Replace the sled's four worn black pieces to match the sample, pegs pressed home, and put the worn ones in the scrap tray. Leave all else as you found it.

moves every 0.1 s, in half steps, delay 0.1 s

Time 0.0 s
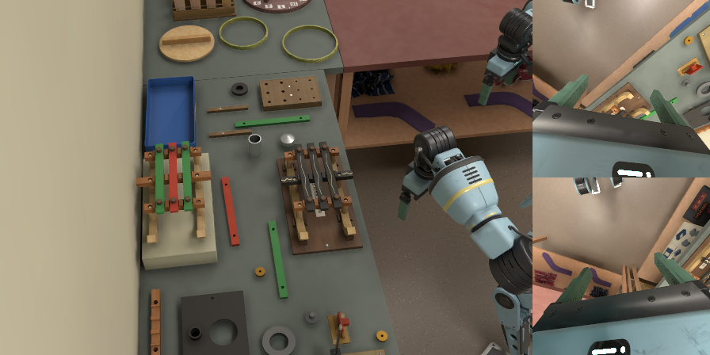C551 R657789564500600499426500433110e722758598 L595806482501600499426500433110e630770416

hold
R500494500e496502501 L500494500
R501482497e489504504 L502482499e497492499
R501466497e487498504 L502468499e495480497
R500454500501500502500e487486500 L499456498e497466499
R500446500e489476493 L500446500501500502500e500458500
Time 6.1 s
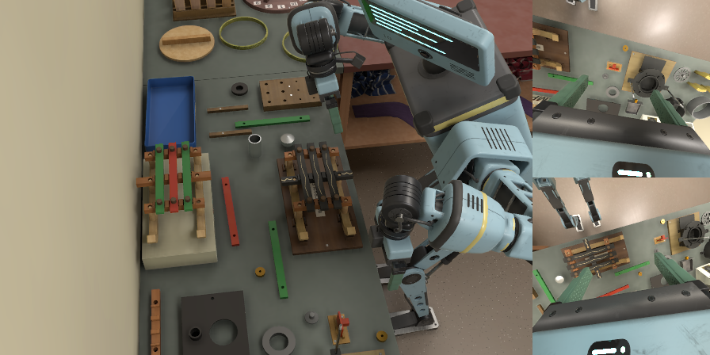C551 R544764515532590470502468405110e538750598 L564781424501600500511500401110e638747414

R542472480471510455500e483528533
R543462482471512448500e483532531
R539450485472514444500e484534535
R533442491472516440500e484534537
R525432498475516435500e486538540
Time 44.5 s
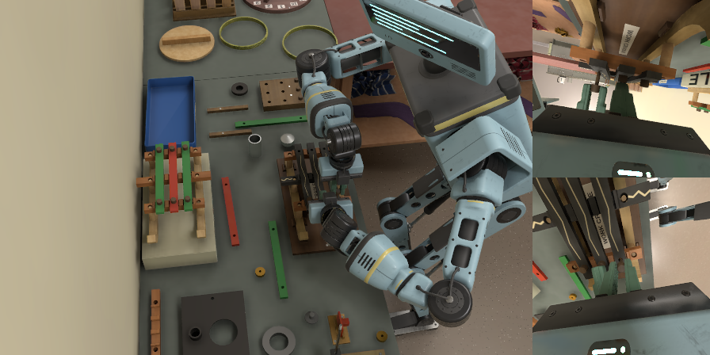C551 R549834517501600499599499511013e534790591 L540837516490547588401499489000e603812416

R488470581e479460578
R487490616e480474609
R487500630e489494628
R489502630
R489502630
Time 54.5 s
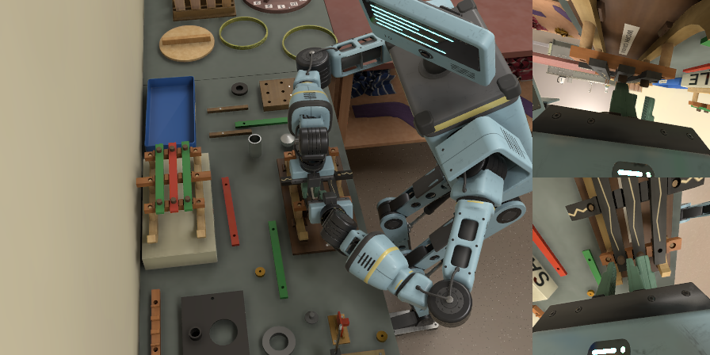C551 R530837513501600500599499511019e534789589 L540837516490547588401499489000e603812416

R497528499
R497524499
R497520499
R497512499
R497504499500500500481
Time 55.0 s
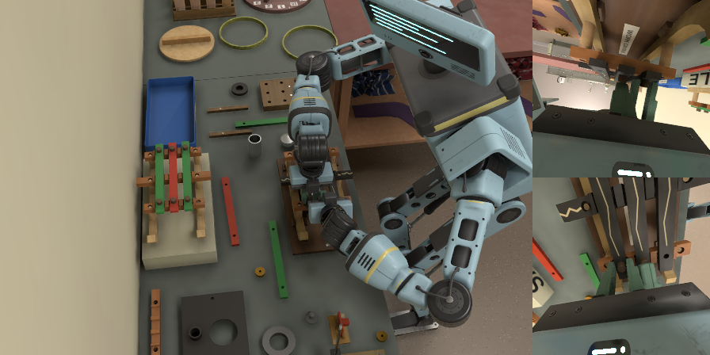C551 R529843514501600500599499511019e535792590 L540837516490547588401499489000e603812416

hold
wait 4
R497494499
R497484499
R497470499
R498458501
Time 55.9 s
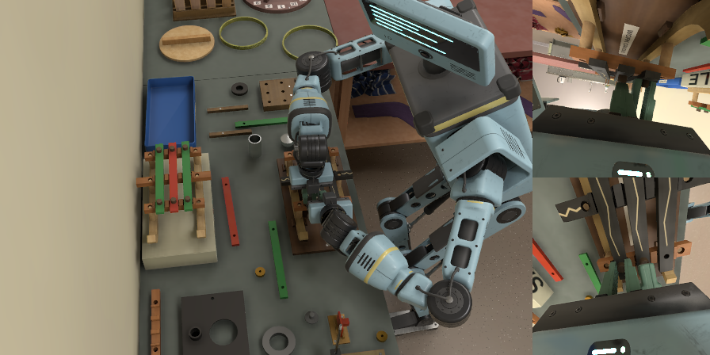C551 R529842513501600500599499511013e534792590 L540837516490547588401499489000e603812416

R499446515
R499446536
R500468573e482484573
R504492610e480500609
R505502627e487510624
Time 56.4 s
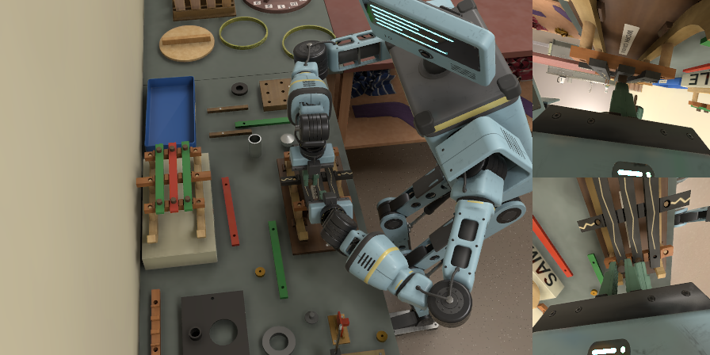C551 R530830525500600499599500511013e531787605 L540837516490547588401499489000e603812416

R505504627e497512623
R505504627e508508623
R505504627e518508622
R505502627e528504627
R504502629
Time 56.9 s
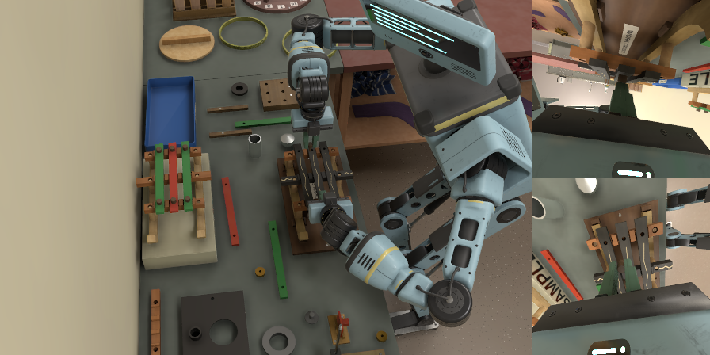C551 R532830560500600499599500511013e534789639 L540837516490547588401499489000e603812416

R504502629
R505504627
R505504627
R505502627
R505502627e598484601
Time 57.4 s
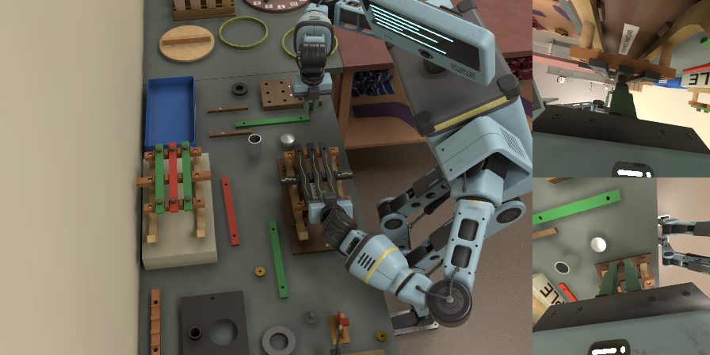C551 R534830596500600499599500511013e553789672 L540837516490547588401499489000e603812416

R502500625e605478590
R502500625
R505502627
R505502627
R504502625502500499500
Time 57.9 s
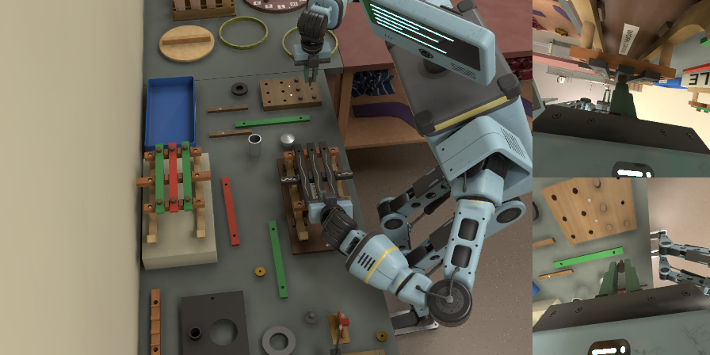C551 R536830627500600499599500511013e578784690 L540837516490547588401499489000e603812416

R503516621
R504538612
R502570579
R499592542
R499580515
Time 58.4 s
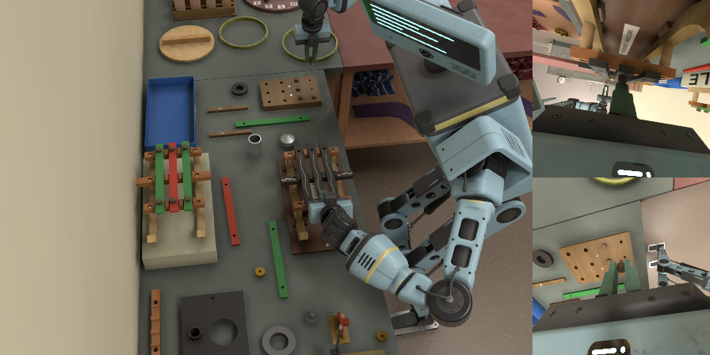C551 R537841659500600499599500511013e602779698 L540837516490547588401499489000e603812416

R499552504
R499526498
hold
hold
hold
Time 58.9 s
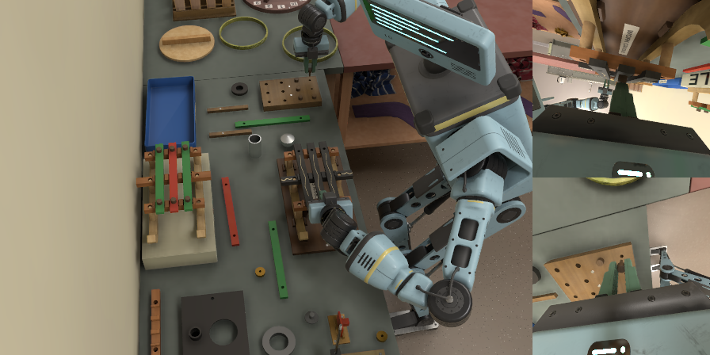C551 R537851660500600500599500511013e602780698 L540837516490547588401499489000e603812416

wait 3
R497500499
hold
hold
R498508501
R499518503
R500522500
R497520499
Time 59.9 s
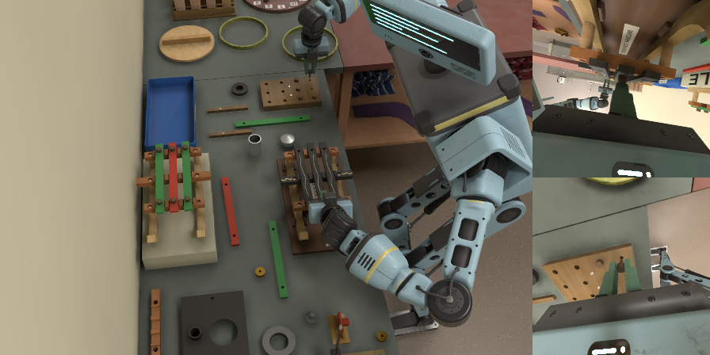C551 R538854660500600500599500511013e601780698 L540837516490547588401499489000e603812416

R497520499
R500522500
R498524501
R498522501
R497514499
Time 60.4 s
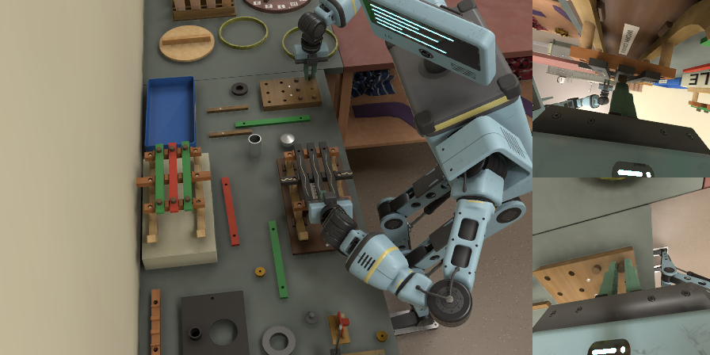C551 R538859660500600500599500511013e600781697 L540837516490547588401499489000e603812416

R499506498
hold
hold
R498500501500500500510
R497500499500500500506
R497500499
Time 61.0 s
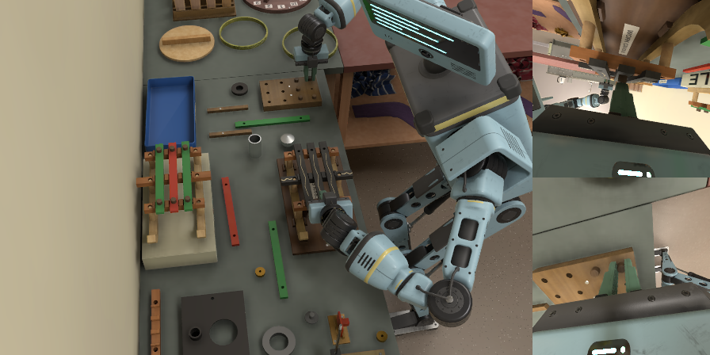C551 R538860660500600500599500511019e600782697 L540837516490547588401499489000e603812416

hold
hold
hold
R498482501 L504516499
R497456499 L502504499
R499422496 L501494502
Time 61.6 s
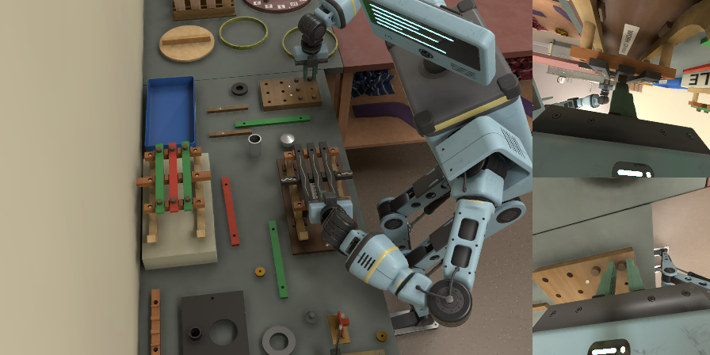C551 R537857660500600500599500511019e601781698 L541837516491547588401500490000e603811416

R499398490 L501484504496498499540
R500406454 L501488504497498499540
R502432413 L501500502500500500540
R501466386 L498506501500500500540
R499490372e399524474 L498506501500500500536
